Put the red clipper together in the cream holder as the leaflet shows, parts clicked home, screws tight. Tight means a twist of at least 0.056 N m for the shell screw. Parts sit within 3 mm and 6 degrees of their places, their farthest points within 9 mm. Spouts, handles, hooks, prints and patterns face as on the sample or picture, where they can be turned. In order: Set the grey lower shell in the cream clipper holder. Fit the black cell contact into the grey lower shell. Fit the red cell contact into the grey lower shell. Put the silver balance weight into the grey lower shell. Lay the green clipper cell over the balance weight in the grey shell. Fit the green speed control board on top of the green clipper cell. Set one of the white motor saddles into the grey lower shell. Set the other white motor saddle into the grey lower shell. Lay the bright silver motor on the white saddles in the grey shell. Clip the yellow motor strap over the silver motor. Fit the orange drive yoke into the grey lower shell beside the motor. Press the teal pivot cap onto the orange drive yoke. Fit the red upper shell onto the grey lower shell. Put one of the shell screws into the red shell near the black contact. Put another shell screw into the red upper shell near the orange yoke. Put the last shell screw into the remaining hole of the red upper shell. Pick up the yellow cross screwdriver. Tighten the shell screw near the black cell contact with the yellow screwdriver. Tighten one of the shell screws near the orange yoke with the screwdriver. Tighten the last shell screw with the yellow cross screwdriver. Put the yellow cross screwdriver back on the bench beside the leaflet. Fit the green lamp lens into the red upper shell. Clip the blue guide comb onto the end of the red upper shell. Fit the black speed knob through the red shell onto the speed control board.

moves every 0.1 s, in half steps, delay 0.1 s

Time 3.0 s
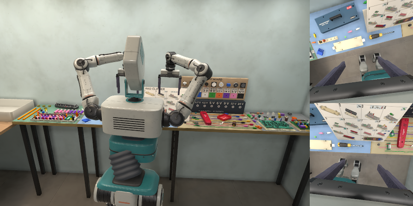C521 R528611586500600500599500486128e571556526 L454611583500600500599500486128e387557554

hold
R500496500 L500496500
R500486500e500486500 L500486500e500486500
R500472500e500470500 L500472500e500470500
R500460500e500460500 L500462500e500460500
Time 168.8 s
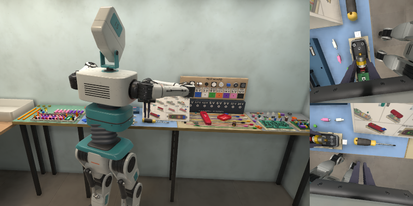C521 R488657582500600500600500490013e556592548 L438670605500600500497500400036e374576631

hold
hold
hold
hold
L500512500e506502499
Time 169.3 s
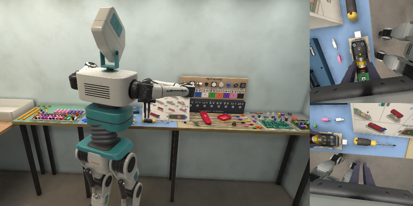C521 R488657582500600500600500490013e556592548 L438670605500600500497500400036e374576631

L500506500e503496499
L500504500
L500500500500500500500
hold
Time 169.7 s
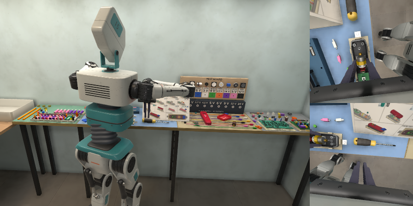C521 R489657582500600500600500490013e556592548 L438670605500600500497500400036e374575631

L500498500
hold
hold
hold
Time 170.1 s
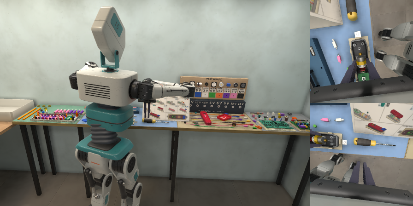C521 R489657582500600500600500490013e556592548 L438670605500600500497500400036e374575631

hold
hold
hold
hold
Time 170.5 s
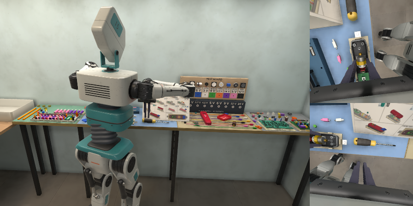C521 R489657582500600500600500490013e556592548 L438670605500600500497500400036e374575631

hold
L500498500500500500510
L500498500500500500506
hold
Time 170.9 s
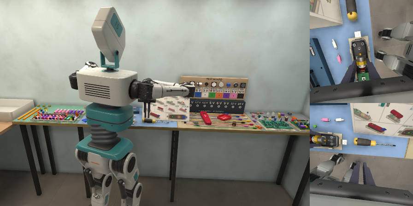C521 R489657582500600500600500490013e556592548 L438670605500600500497500400036e374575631

hold
L500496500
L500486500
L500472500
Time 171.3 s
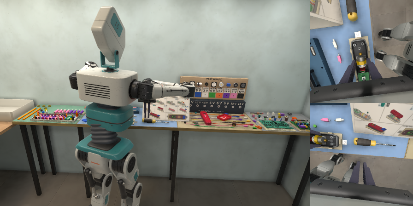C521 R489657582500600500600500490013e556592548 L438669605500600500497500400042e374575631

L498460499
L500458500
L500468500
L500482500
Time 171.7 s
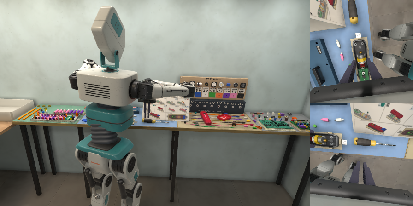C521 R488657582500600500600500490013e556592548 L438661605500600500497500400042e372571631

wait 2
L500500500
hold
B500500498
B500500493
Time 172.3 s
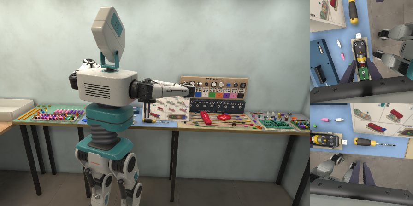C521 R489657582500600500600500490013e556592548 L438659605500600500497500400042e371570630

B500500484
B500500476
B500500468
B500500460
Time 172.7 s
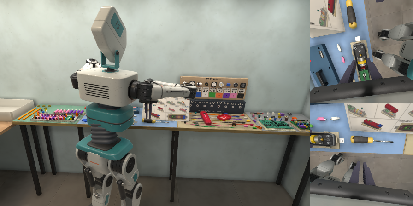C521 R492657579500600500599500485013e557592542 L443659604500600500492500400042e377570633

R501500498 L501500498 B500500453
B500500447
B500500441
B500500435
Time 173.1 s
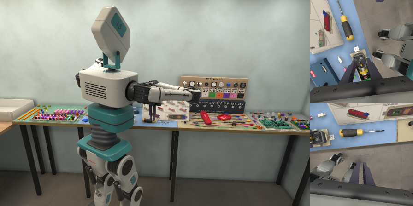C521 R500657568500600500595500470013e559592524 L456659601500600500477500403042e393570639

L500500500500502500500 B500500430
B500500427
B500500424
B500500421
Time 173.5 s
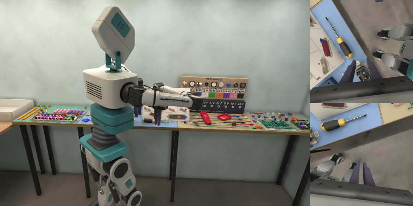C521 R509657551500600500587500450013e557592496 L473659593500600500455500411042e419570644

B500500420
L501500498 B500500420
B500500420
B500500421
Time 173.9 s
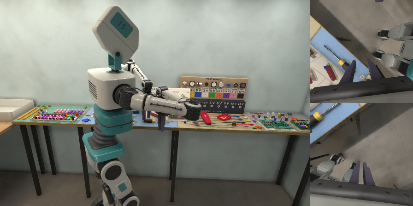C521 R514657531500600500571500430013e547592466 L490659580500600500434500424042e450570642

B500500423
B500500425
B500500429
B500500434
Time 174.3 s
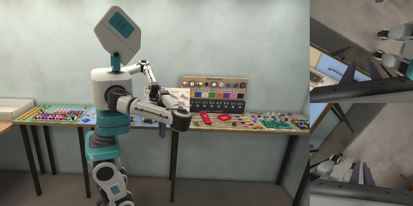C521 R514657510500600500553500415013e530592439 L502659563500600500419500442042e479570634

B500500439
B500500445
B500500451
L501500503 B500500458
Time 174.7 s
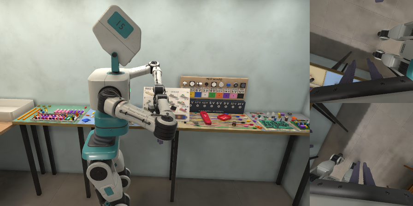C521 R511657495500600500537500407013e513592421 L509659549500600500409500458042e500570622

B500500465
B500500473
B500500481
L500500500500498500500 B500500490
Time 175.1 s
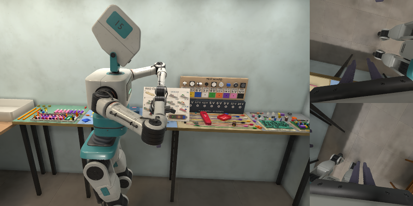C521 R508657487500600500528500404013e501592412 L511659542500600500406500466042e510570614

R501500503 L499500502 B501500497
B505500500
B511500500
B517500500
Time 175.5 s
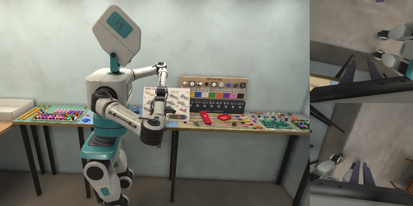C521 R509657486500600500526500403013e500592411 L513659541500600500405500467042e513570612

B524500500
B530500500
B536500500
B541500500
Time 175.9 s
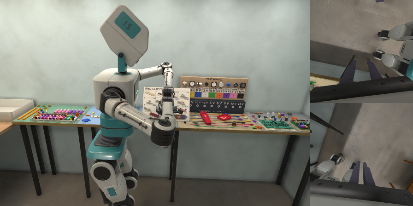C521 R521657486500600500526500403013e510592411 L524659540500600500405500467042e523570612

B546500500
B551500499
B555500499
B559500500
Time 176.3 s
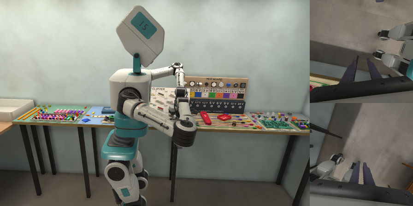C521 R542657485500600500526500403013e531592410 L545659540500600500405500468042e543570612

B563500500
B566500500
B567500500
B569500500
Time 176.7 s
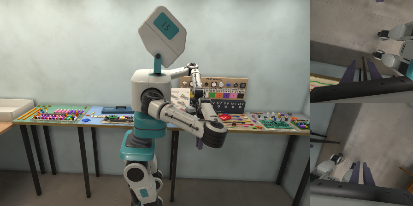C521 R570657484500600500526500403013e558592410 L574659539500600500405500467042e571570611

B571500500
B572500500
B571500500
B570500500
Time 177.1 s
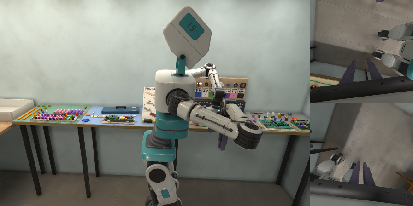C521 R602657484500600500526500403013e590592409 L606660538500600500405500467042e602570610

B570500499
B568500499
B566500500
B563500500
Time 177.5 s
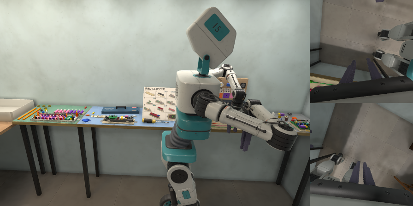C521 R629657483500600500526500403013e621592408 L633660538500600500405500468042e634570609

B560500500
B556500500
B552500500
B547500500
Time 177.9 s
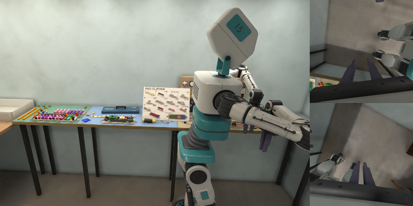C521 R659657482500600500526500403013e648592408 L663660537500600500405500468042e661570609

B542500500
B537500500
B531500500
B525500500
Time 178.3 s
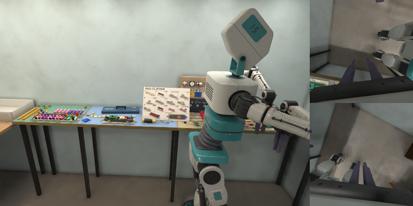C521 R675657482500600500526500403013e667592407 L679660537500600500405500468042e680570608

B519500500
B512500500
B506500500
hold
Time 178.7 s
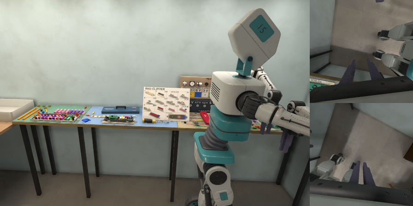C521 R685657482500600500526500403013e676592407 L688660536500600500405500468042e689570608

hold
hold
hold
L501500503500500500488
L506500513500498500500
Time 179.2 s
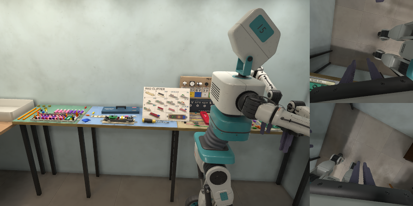C521 R684657482500600500526500403013e676592407 L688659536500600500405500468042e689570608

L513500528500496500500
L524500554500494500500
L535500581500490500500
L542500595500488500500
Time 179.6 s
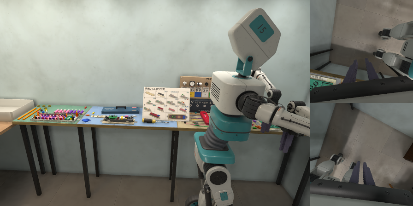C521 R685657482500600500526500403013e676592407 L691659543500600500406500465030e686570615

L545500602500488500500e439504577
L545500602500488500500e438502567
L545500602501486498500e441502557
L545500602501486498500
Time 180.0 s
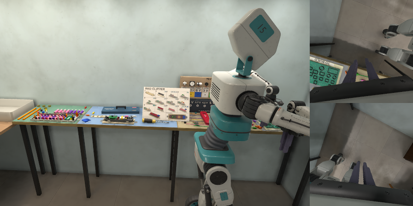C521 R685657482500600500526500403013e676592407 L701659565499600499410499456030e672571632

L542502595501488498500
L532512574503490499500
L522522550502492501500
L514530529
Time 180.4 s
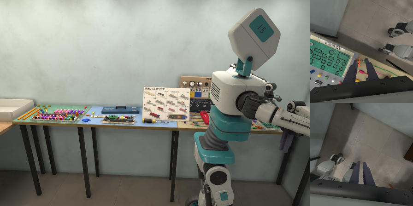C521 R684657482500600500526500403013e676592407 L709661585500600499414500448030e662574640

L509536516
L503534507
L500526500
L501514498
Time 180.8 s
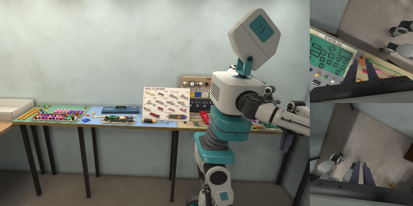C521 R685657482500600500526500403013e676592407 L711667590499600500415499447030e662577641

L500506500
hold
hold
hold
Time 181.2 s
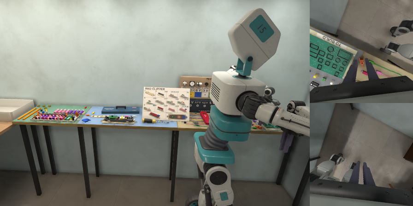C521 R685657482500600500526500403013e676592407 L711670590500600500415500447030e662577641

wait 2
L498508499
L498516499501500498500
L498524499
L499526497
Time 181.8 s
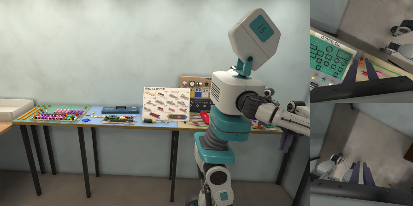C521 R685657482500600500526500403013e676592407 L711672590500600500415500447030e662578641

L500522500e509500494
L502516501
L502508501
L500504500
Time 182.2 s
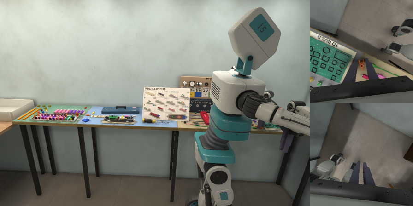C521 R685657482500600500526500403013e676592407 L711676590500600500415501447030e664579640

hold
L500502500500500500494
hold
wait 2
L502502501500500500494
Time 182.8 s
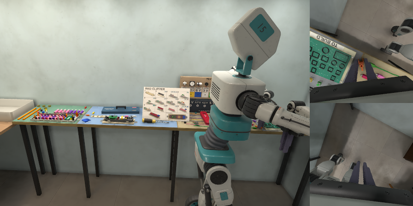C521 R684657482500600500526500403013e676592407 L711677589500600500415500447024e664579639

hold
L500502500500500500494
hold
hold
hold
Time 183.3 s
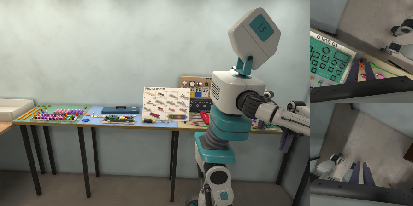C521 R685657482500600500526500403013e676592407 L711677589500600500415500447020e664579639

L500486500
L500470500
L500454500
L498442499
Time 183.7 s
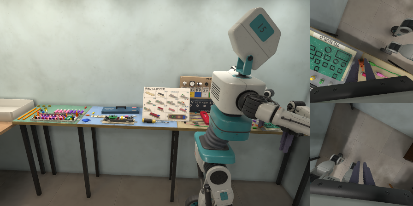C521 R685657482500600500526500403013e676592407 L711672590500600500415500447020e663578640

L492432494500494500500
L483432489500486500500
L467452478500460500500
L452476468500432500500e491484503
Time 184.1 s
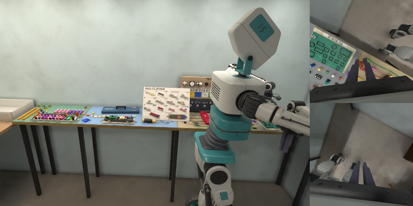C521 R685657482500600500526500403013e676592407 L709659588501600500418501442020e659574642

L443488462499420502500
L440492460499418502500
L440494460499422502500
L445496463499428502500
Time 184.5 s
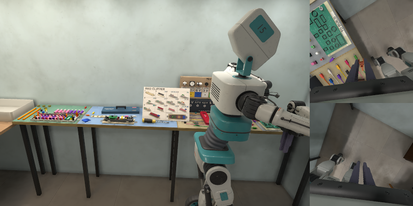C521 R685657482500600500526500403013e676592407 L696655579501600501469501405020e658572642

L460498473499446502500
L475498483500466500500
L488498492500482500500
L497500498
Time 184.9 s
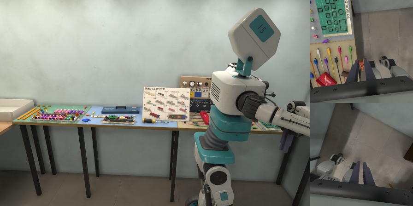C521 R685657482500600500526500403013e676592407 L688655574501600501502501400020e659572642

hold
hold
hold
B500500504
B500500511
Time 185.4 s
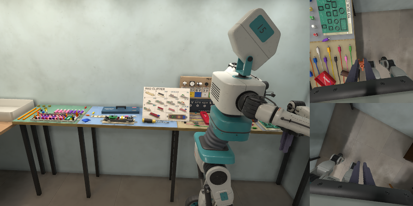C521 R685657482500600500526500403013e676592407 L688655574500600501505501400020e659572642

B500500518
B500500525
B500500533
B500500540
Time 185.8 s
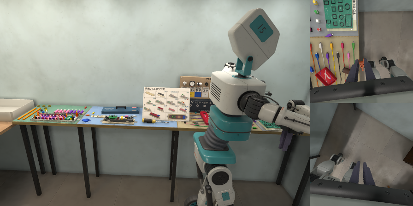C521 R687657487500600500532500405013e682592411 L684655579500600501511501401020e653572644

R501500503 B500500546
L499500502 B500500552
B500500558
B500500563
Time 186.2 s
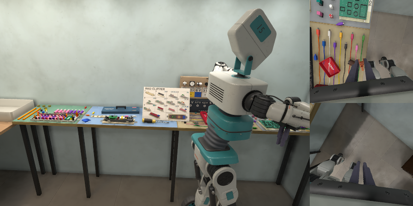C521 R690657500500600500546500411013e696592423 L673655590500600501526501403020e634572650

B500500567
B500500571
B500500574
B500500577
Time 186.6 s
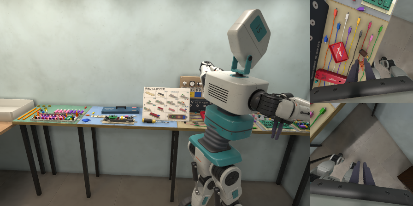C521 R692657515500600500561500421013e713592443 L659655602500600501543500410020e606572653

B500500580
B500500581
B500500582
B500500582
